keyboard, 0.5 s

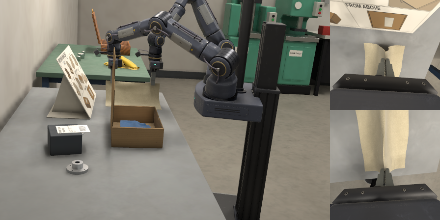R -26 478 2091, 0 100 0, -10 0 99, 2. L -234 480 2077, 0 100 0, -10 0 100, 2. Base. Camera 1392, 2 28 96, 100 -8 0

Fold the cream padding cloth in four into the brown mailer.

R> d11 r58 w39 i1 z3 L> d12 r57 w39 i1 x2
